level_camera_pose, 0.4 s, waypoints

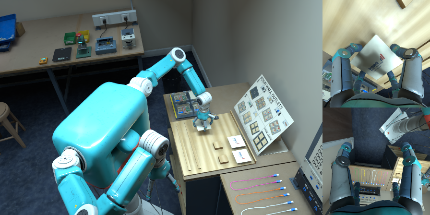R -64 856 517, 0 100 0, 47 0 88, 126, tips 0 -73 123, 72 0 123, 0 72 123, -72 0 123. L 179 1279 1168, 1 100 0, 15 0 -99, 83, tips 0 49 123, 48 0 124, 0 -47 124, -48 0 123. Base. Camera 2170, -5 69 72, 100 7 0
R484714379500600500547500588126t500500500i500500500m500500500r500500500 L545820542501600500515500401083t500500500i500500500m500500500r500500500 B500500500

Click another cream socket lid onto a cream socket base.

L531819575500600500514500401068t500496500i494500500m500505500r506500500
